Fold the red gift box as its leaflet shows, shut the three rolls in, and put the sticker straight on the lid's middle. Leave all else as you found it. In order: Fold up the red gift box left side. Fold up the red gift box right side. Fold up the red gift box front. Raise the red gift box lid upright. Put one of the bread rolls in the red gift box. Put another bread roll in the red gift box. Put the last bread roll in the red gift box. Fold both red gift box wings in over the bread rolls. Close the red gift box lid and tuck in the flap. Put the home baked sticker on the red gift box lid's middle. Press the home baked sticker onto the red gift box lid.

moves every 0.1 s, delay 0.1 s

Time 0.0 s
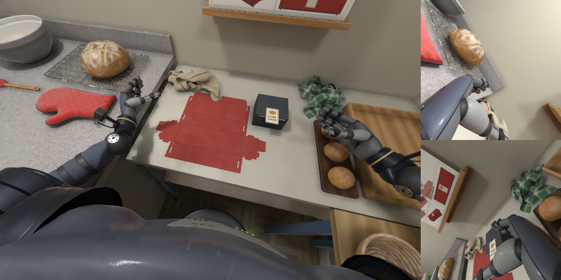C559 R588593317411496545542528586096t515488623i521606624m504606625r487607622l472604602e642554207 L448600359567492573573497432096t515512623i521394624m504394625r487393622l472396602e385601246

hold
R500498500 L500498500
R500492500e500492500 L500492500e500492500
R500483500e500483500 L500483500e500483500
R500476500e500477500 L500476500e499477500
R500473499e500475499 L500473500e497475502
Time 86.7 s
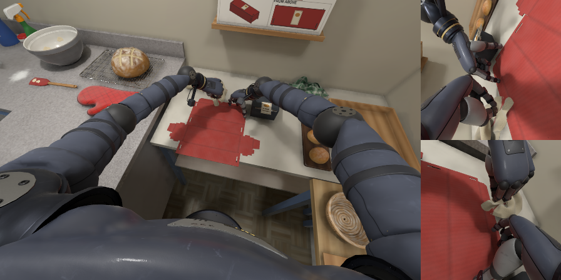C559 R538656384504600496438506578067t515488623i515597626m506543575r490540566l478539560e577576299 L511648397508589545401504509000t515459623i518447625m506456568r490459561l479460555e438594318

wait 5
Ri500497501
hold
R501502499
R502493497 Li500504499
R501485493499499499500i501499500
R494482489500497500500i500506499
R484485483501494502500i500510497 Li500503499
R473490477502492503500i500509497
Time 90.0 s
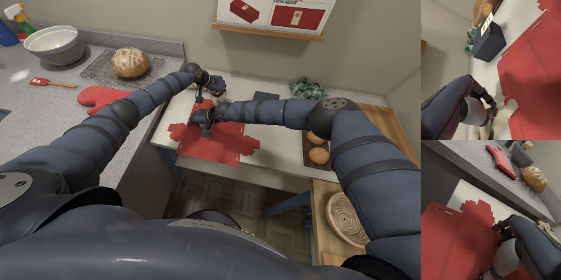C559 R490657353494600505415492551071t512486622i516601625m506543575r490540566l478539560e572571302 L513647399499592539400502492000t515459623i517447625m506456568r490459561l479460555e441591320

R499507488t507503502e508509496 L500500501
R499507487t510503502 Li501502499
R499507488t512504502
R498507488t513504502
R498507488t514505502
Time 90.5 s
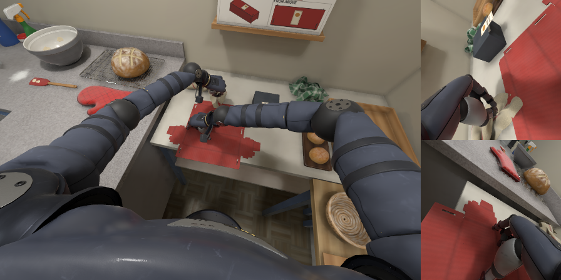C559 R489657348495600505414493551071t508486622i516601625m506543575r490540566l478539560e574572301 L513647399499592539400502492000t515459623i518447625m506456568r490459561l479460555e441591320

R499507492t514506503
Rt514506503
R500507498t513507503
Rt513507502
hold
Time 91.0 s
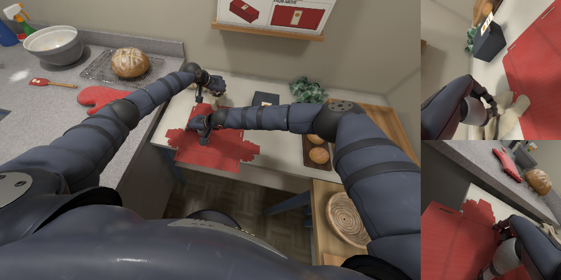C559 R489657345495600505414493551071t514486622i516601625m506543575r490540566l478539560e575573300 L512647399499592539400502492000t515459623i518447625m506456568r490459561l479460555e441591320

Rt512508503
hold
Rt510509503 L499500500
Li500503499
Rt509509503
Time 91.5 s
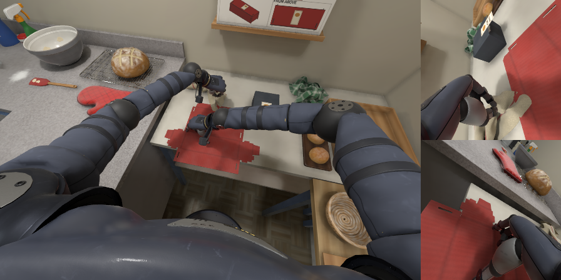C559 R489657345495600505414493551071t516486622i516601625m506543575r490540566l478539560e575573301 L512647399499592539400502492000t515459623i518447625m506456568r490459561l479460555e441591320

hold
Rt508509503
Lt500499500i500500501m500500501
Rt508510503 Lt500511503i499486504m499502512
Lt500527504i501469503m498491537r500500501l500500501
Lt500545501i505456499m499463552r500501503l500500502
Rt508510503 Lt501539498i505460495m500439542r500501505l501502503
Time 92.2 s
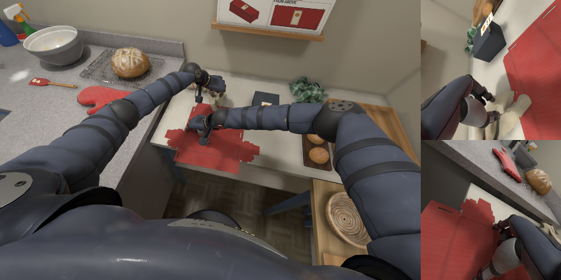C559 R489657345495600505414493551070t516487623i516601625m506543575r490540566l478539560e575573301 L512647399499592539400502492020t515476627i517427629m505455594r490459561l478460555e441591320

Rt507510503 Lt501527496i506475495m502447520l501502503
Rt507511503 Lt500514497i503489497m502474504l500501502
Lm501490499
Ll500499501
L500504500t500492501i500507501m500503499
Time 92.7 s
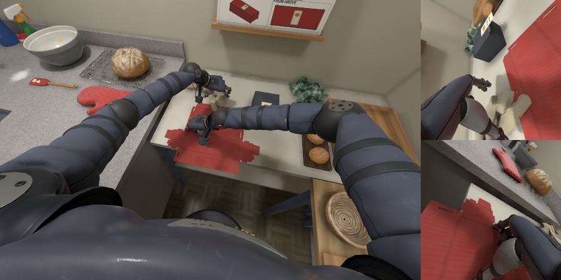C559 R489657345495600505414494551070t516487623i516601625m506543575r490540566l478539560e575573301 L512647399499592539400502492096t515513623i524394624m507395626r490460566l479462559e441591320

Rt507511503 L499510499500499500500t500491502i500510501
L499514498i500507501m500505500
L499514499i500503500m500506500
Rt507512504 L499513499500499500500
L499512500
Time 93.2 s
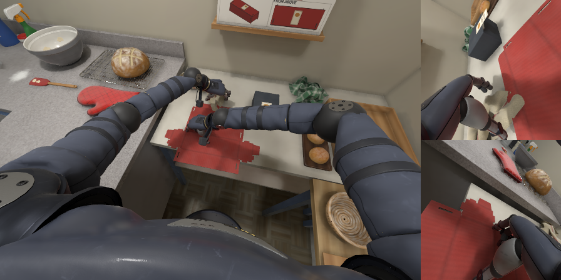C559 R489657345496600505414494551070t516487623i516602625m506543575r490540566l478539560e575573301 L512652398498592539400502491085t515503626i523404626m506402625r490460566l479461559e441593319

Rt506512504 L500511501t500500499
L500510502t500498500i500502500m500503500
L500508501t500499500i501500500m500500501
Li500499500m500499500
L499502501i500499500
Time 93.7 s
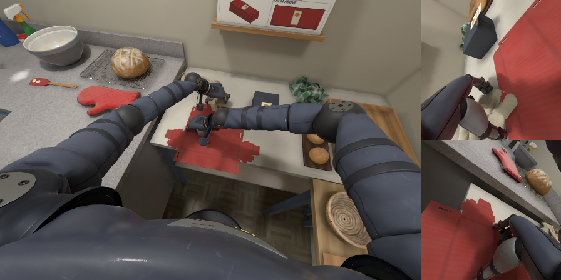C559 R489657345495600505414494551070t515487623i516602625m506543575r490540566l478539560e575573301 L512657398498592539400502491082t515502625i524405625m506405626r490460566l479461559e443595318

Lt500497500i500504500m500504500
Lt500489500i500512500m500512500
Li500512500m500512500
Lt500490500i500512500m500512500
Lt500490500i500512500m500512500
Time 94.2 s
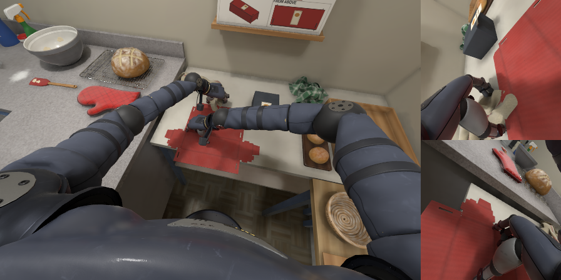C559 R489657345495600505414494551070t515488623i516602625m506543575r490540566l478539560e575573301 L512657398498592539400502491063t515493625i523413625m506415625r490460566l479461559e444595318

Lt500491500i500512500m500511500
Lt500491500i501510500m500505500
Lt500498500i501505500m500503500
Lt500497500i500504500m500501500
Lt500498499m500503499
Lt500491498i500506499m500505499r500500498l500500498
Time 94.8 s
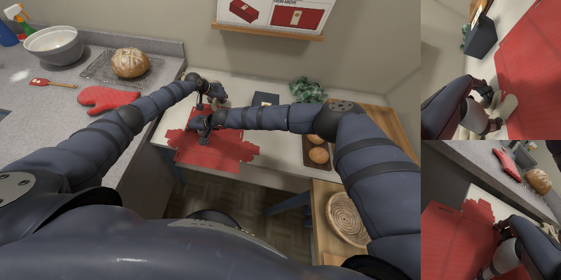C559 R489657345495600505414494551070t515488623i516602625m506543575r490540566l478539560e575573301 L512656398498592539400502491040t515481625i524425626m506427625r490460566l479461559e443595318

Lt501486497i500509498m500508498r500500497
Rt506512503 Lt501485497i500509498m500508498l501500497
Lt502478493i499513497m499512496r500500497
Lt503475490i498515496m499514495r500500497l501499498
L500501501t502480492i498513497m499512496l500500498
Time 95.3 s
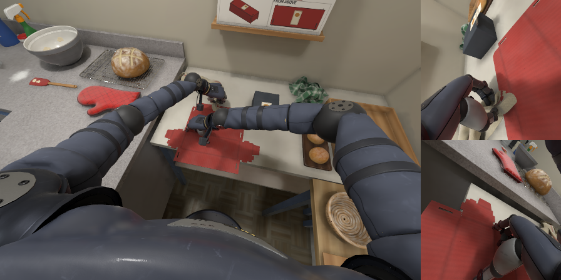C559 R489657345495600505414494551070t515487623i516602625m506543575r490540566l478539560e575573301 L512657398498592539400502491006t516460620i523438623m506440622r491460562l479461556e444595318

Lt501492498i499508499m500506499r500500497l500500498
Lt500498501i500504500m500503501l500500498
Rt506513504 Lt500499501r500500497l500499498
Lt500496500i500506499m500505499l500499498
Lt500494498i500507498m500506498r499499498l500499498
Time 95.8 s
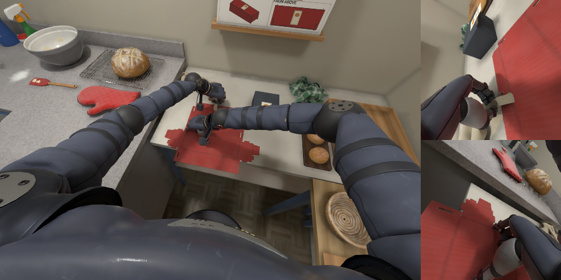C559 R489657345496600505414494551070t515487623i516602625m506543575r490540566l478539560e575573301 L512657398498592539400502491001t517458621i523441624m505443623r491460558l479460553e444595318

Lt500490497i499509498m500508498
Lt501488495i499510497m500509496l500499499
Lt501484493i498512496m500510495r500498499
Lt502480491i498514495m500512494
L499502501t502476488i498516494m499514493
L499501502m498515493
L500501503t502475487i497517493m498515492r500499500
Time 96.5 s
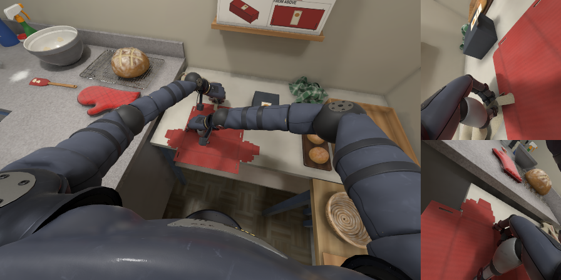C559 R489657345495600505414494551070t515488623i516602625m506543575r490540566l478539560e575573301 L512656398498592539400502491000t517458622i523442625m507445624r490458556l478458551e444595318

L500501504t502474487m501515492
L500501506501499500500m503510494
L501501508503498500500
L502501510504497500500i496518493m502510495
Rt507512503 L502501513505496501500t499474487
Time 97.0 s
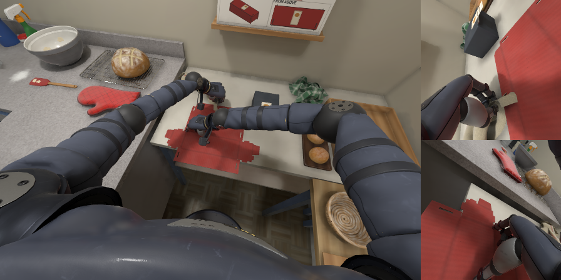C559 R489657345495600505414493551070t515488623i516602625m506543575r490540566l478539560e575573301 L513656400497591541401502489000t520457622i524442625m506450622r490457556l478458551e445594319

L503502515506495501500i496519492m497512494
L503502515506495500500i497520492
Rt507509502 L502502515506495500500t498473486m497512493
L502502515506495501500
Rt507506502 L502502515506495501500t498472486i496520492m498510494
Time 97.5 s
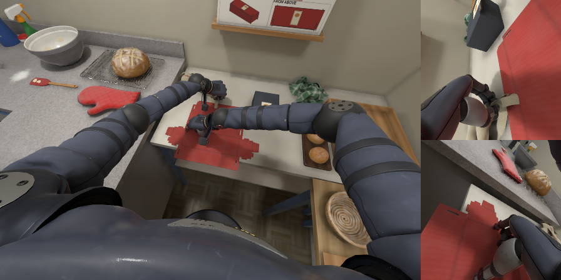C559 R489657345495600505414493551066t515492624i516602625m506543575r490540566l478539560e575573301 L514656406493587548402502482000t522458622i524442626m507452623r490457556l478458551e448594319

Rt508505501 L502502516506495500500
Rt507503501 L502502514505495500500
Rt507502501 Lt497471485m499507496
Rt508502501 L500503507502499500500
Rt508501500
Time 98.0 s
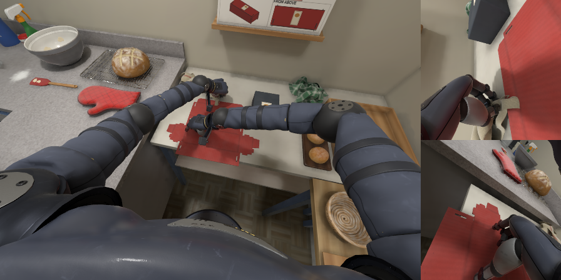C559 R488657345495600505414493551065t514492624i516603625m506543575r490540566l478539560e575573301 L515656410489584554403503475000t523458622i526443626m505457620r490457556l478458551e452594319

Rt509500500 Li494520491
Rt509500500 L500503505
Rt509499500
Lt496470485i490518493
Rt509498500
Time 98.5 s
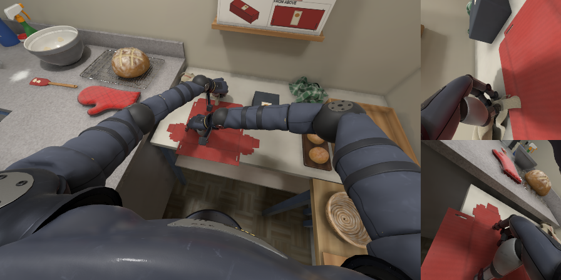C559 R488657345495600505414493551067t514491624i516603625m506543575r490540566l478539560e575573301 L515655411489583555403503475000t525458623i530444626m506458620r490457556l478458551e452594319

Rt509497499 Li491519492
Lt498470484i494522490m499505497
Rt509497499
Rt509496499
Li492521491
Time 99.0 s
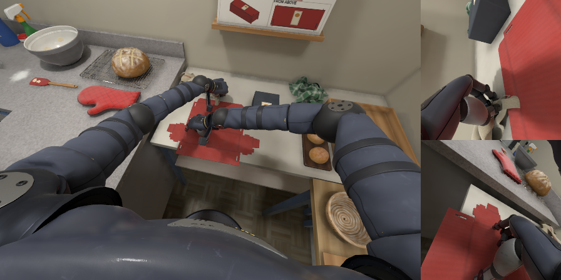C559 R488657345495600505414493551068t515490623i516603625m506543575r490540566l478539560e575573301 L515655411489583555403503475000t524458623i528443626m505460619r490457556l478458551e452594319

Lt496469484
hold
Rt509498499 Li499523490
Rt508498499
Rt509499499
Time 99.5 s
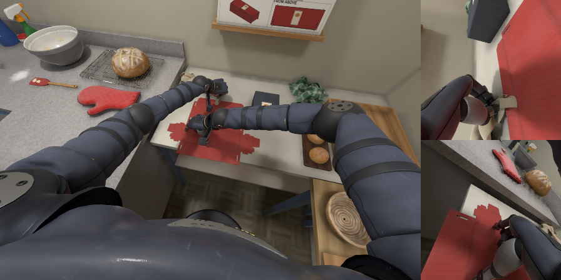C559 R488657345495600505414493551071t516487623i516603625m506543575r490540566l478539560e575573301 L515656410489583555403503475000t521457623i519442627m505461618r490457556l478458551e452594319

hold
Rt508500500
Rt506501500
Rt506502500
hold
Rt508502500
Rt502503501
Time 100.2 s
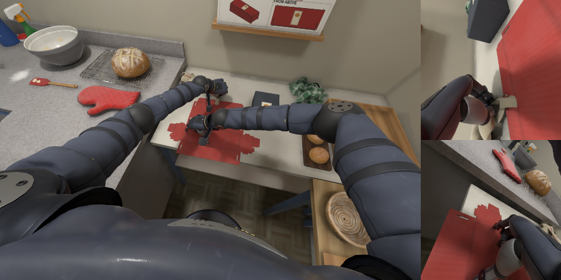C559 R488657345495600505414493551070t515488622i516604624m506543575r490540566l478539560e575573301 L515656410489583555403503475000t521457623i519441627m505461618r490457556l478458551e452594319

Rt501503501
Rt503503501
Rt504503501
Rt505504501
hold
Rt500504501
Rt504503501
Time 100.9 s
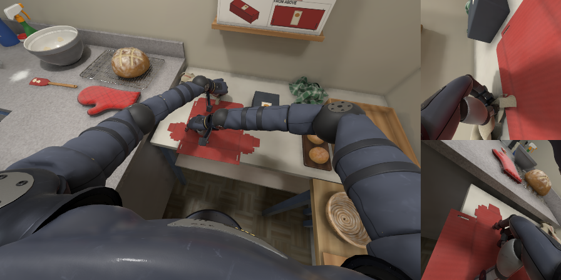C559 R488657345495600505414493551070t514488622i516604624m506543575r490540566l478539560e575573301 L515656410489583555403503475000t521457623i519441627m505461618r490457556l478458551e452594319

Rt503503501
Rt506503501
Rt505503501
Rt501504501
Rt504503501
Rt506503501
Rt506503501
Rt504503501
Rt505503501
Rt504503501
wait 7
Rt502504501 L495500500498502500500
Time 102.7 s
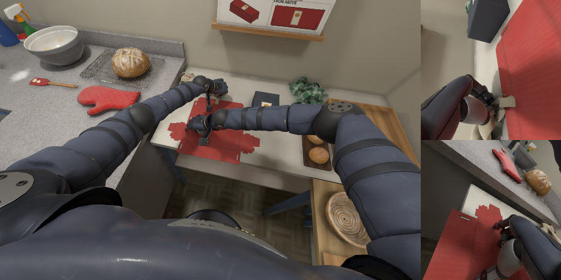C559 R488657345495600505414493551070t513488622i516604624m506543575r490540566l478539560e576573301 L515656410489583555403503475000t521457623i519441627m505461618r490457556l478458551e452594319

Rt501504501 L490500497496505499500
Rt506503501 L488500495496506499500
Rt504503501 L488499494495506499500
L487499494495506499500i500524490
Rt504504502 L487499495495506499500t498474487i501523491m500501500
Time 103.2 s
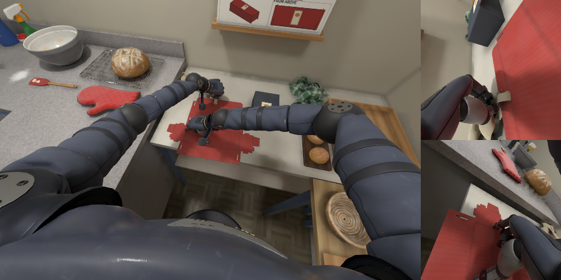C559 R488657345495600505414493551071t516488621i516604624m506543575r490540566l478539560e575573300 L510655407494587550401503484000t521455623i519441627m505461618r490457556l478458551e447594318

Rt502504502 L486500495494507499500t498474485i499524490m500502499
Rt499505502 L486501496494508499500t497473484i496525489m500502499
Rt496506502 L485501498494507499500
Rt497506502 L486501498494507499500t497473485
Rt494507502 L486501498495507499500i493525490
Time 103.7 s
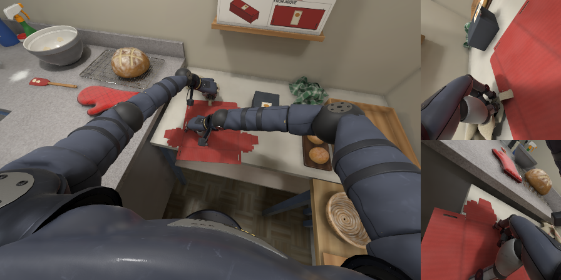C559 R488657344495600504415493552074t524485620i516604624m506543575r490540566l478539560e575574300 L503655406502591542400504496000t524454622i527440627m505462618r490457556l478458551e444593319

Rt495507503 L487501499496506500500m500502499
Rt493507503 L488501500498504500500
Rt496507503 L490501501499502500500
Rt494507502 L489502502499501500500m500503498
Rt496507502 L490501502
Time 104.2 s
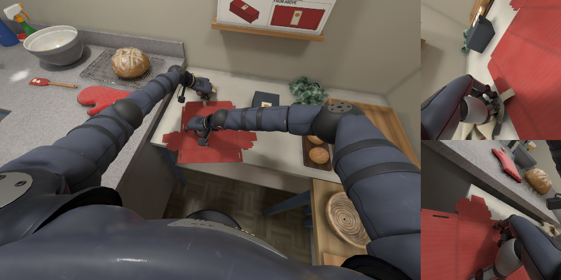C559 R488657344495600504415493552074t523485621i516604624m506543575r490540566l478539560e575574300 L497655405506592538400505503000t523455622i529441627m505462618r490457556l478458551e444591320

Rt495507502 L490501502500501501500
L490502502500502501500
Rt497506502 L490501502
L491501502499501500500
Rt497506502 L494502502
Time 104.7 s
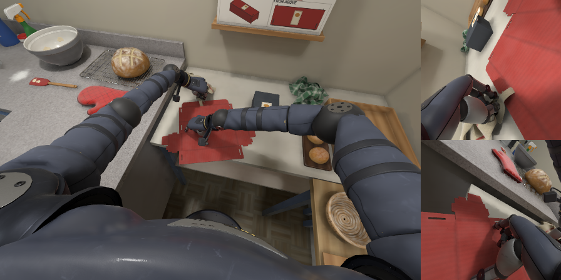C559 R488657344495600504415493552072t520486621i516604624m506543575r490540566l478539560e575574301 L492655406506592538400505505000t523455623i529441627m505462618r490457556l478458551e442590321

L498501502500501500500
Rt495506502 L500501501
Rt500505502
Rt495506502
Rt499505502
Rt499505502
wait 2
Rt498505502
hold
Rt494506501
Rt498505501
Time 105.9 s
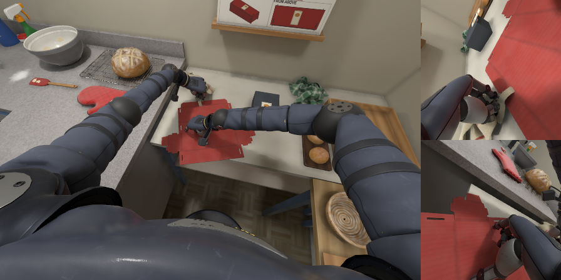C559 R488657344495600505415493552072t520486621i516604624m506543575r490540566l478539560e575574301 L491655406507593537400505506000t523455623i529441627m505462618r490457556l478458551e443590321

Rt495506501
Rt495506502
Rt497506502
Rt496506502
Rt500505502
hold
Rt499505502
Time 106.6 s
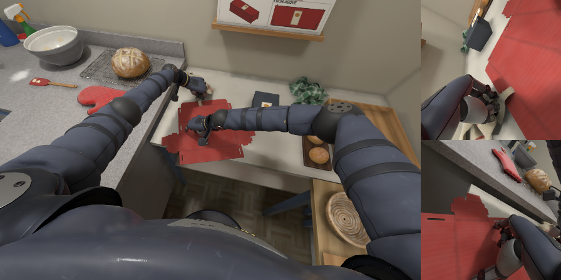C559 R488657344495600505415493552072t520486621i516604624m506543575r490540566l478539560e575574301 L491655406507593537400505506000t523455623i529441627m505462618r490457556l478458551e443590321

Rt497506502
Rt499505502
hold
Rt497506502
Rt499505502
hold
Rt497505502
hold
Rt499505502
Rt497506502
Rt499505501
Rt498506501
Rt499505502
hold
Rt494506502
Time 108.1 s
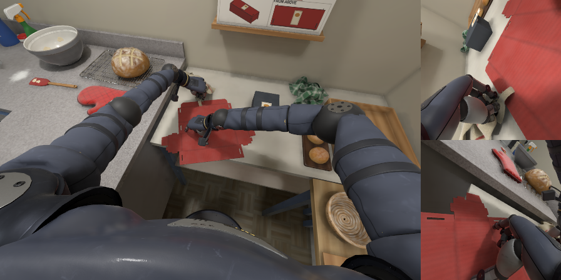C559 R488657344495600505415493552072t520486621i516604624m506543575r490540566l478539560e575574301 L491655406507593537400505506000t523455623i529441627m505462618r490457556l478458551e443590321

Rt495506501
Rt498506501
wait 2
Rt498506502
Rt495506502
Rt497506502
Rt496506502
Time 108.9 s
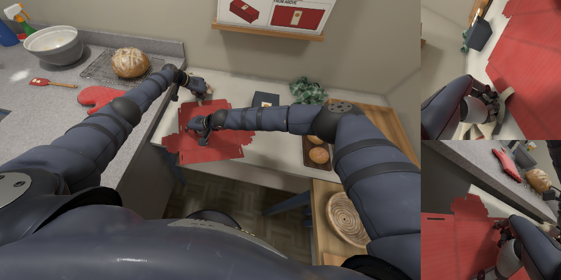C559 R488657344495600504415493552072t519486621i516604624m506543575r490540566l478539560e575574301 L491655406507593537400505506000t523455623i529441627m505462618r490457556l478458551e443590321

Rt500505502
hold
Rt499505502
Rt497506502
Rt499505502
hold
Rt497506502
Rt499505502
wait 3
Rt497506502
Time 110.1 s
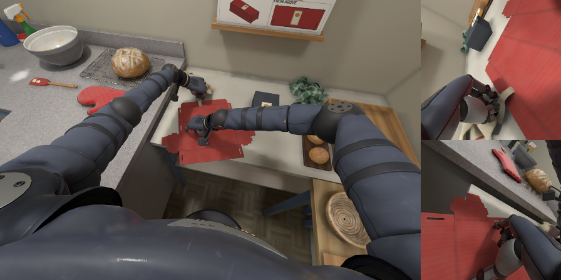C559 R488657344495600505415493552072t520486621i516604624m506543575r490540566l478539560e575574301 L491655406507593537400505506000t523455623i529441627m505462618r490457556l478458551e443590321

Rt499505501
Rt497506501
Rt499505502
Rt498505502
hold
hold
Rt494506502
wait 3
Rt500505502
Rt499506502
Rt496506501
Rt498506501
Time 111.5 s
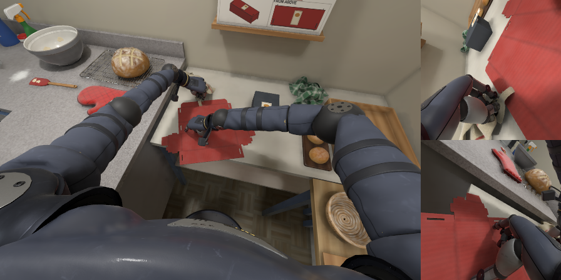C559 R488657344495600505415493552072t520486621i516604624m506543575r490540566l478539560e575574301 L491655406507593537400505506000t523455623i529441627m505462618r490457556l478458551e443590321

Rt494506502
Rt500505502
hold
Rt494506502
Rt499506502
Rt498506502
Rt497506502
hold
Rt495506502
hold
Rt500505502
Rt500505502
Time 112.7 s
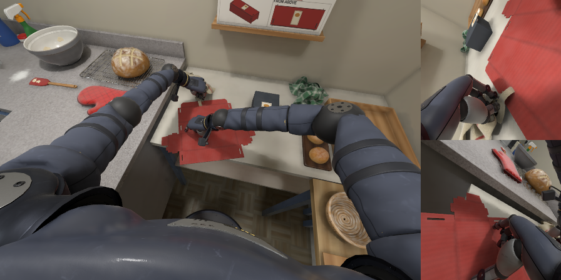C559 R488657344495600505415493552072t519486621i516604624m506543575r490540566l478539560e575574301 L491655406507593537400505506000t523455623i529441627m505462618r490457556l478458551e443590321

Rt499505502
Rt498505502
Rt495506502
Rt499505502
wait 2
Rt495506501
R502505501t498506501
R503497501t495506501
R503487501t495506502
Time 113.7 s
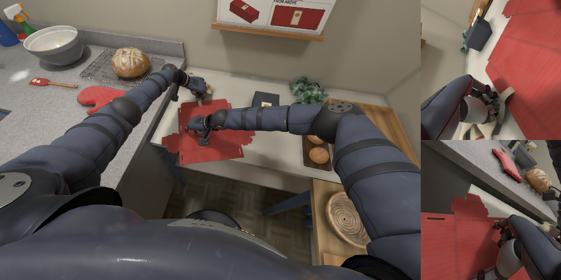C559 R488657344495600504415493552071t519487621i516604624m506543575r490540566l478539560e575574301 L491655406507593537400505506000t523455623i529441627m505462618r490457556l478458551e443590321

R504481503500501502500t501502502
R506482504498503502500t498498501e509487501
R513486507495506503500t500496500e510487501 Li490523490
R518491511492509504500t501497500 Lt496479490i491519492m500499501r499500499
R523495516490511505500t502498500 Lt495487494i493516494m500496503r499499499l500499499
